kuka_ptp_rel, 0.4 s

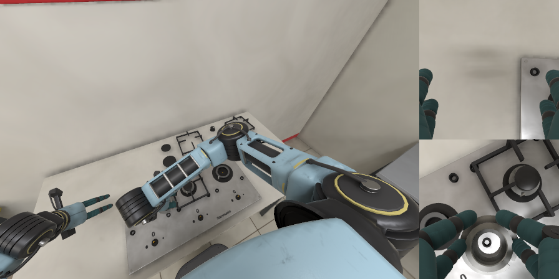R joints 70 7 -99 105 -131 101 39, 377 15 120, 36 -21 -91, -49 -87 1, 18, tips 18 -20 129, 19 14 128, -19 32 131, -19 -32 131. L joints 16 66 -37 127 -143 70 -38, 460 270 135, 50 0 -87, 0 -100 0, 112, tips 19 66 131, 19 -66 131, -19 -66 131, -19 66 131. Torso joints 831. Base. Camera 120 -38 670, 59 -33 -74, -49 -87 0

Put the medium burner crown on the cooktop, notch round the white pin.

R: PTP_REL {A1 -0.02, A2 0.08, A3 -0.09, A4 0.98, A5 -0.15, A6 0.55, A7 0.76}
R: GRIP(17.6)
L: PTP_REL {A1 -0.57, A2 0.79, A3 0.22, A4 1.15, A5 -0.28, A6 -0.05, A7 0.83}
SET_base({forward 62.3, left 1.0, turn_left 10.35})
